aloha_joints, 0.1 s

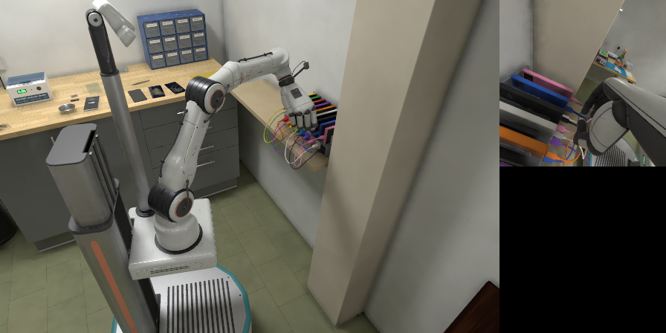R joints -43 28 70 -76 115 87, 613 295 1011, 20 2 -98, 21 -98 2, 4, tips 24 48 154, 25 86 157, 9 62 105, -14 57 93, -31 55 84. Torso joints 392. Base. Camera 183 -823 1728, 13 78 -61, 98 -18 -1
[-0.742, 0.488, 1.217, -1.332, 2.007, 1.524, 0.03, 0.024, 0.048, 0.154, 0.025, 0.086, 0.157, 0.009, 0.062, 0.105, -0.014, 0.057, 0.093, -0.031, 0.055, 0.084, 0.392, 0.000, 0.000, 0.000]

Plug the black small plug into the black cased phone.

[-0.720, 0.465, 1.268, -1.302, 1.942, 1.565, 0.03, 0.024, 0.048, 0.155, 0.025, 0.086, 0.157, 0.009, 0.061, 0.106, -0.014, 0.058, 0.093, -0.030, 0.055, 0.084, 0.392, 0.000, 0.000, 0.000]
